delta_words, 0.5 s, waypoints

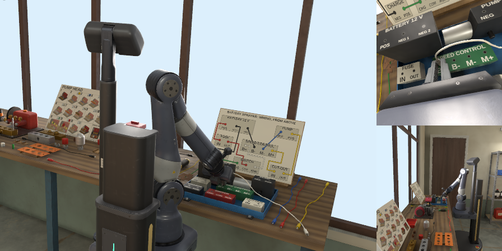R 183 614 1409, 30 69 65, 90 1 -43, 11. Base. Camera 674, 2 26 96, 100 -7 0

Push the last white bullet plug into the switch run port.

R left 1 up 3 near 3 tipright 1 open 14 B500500500
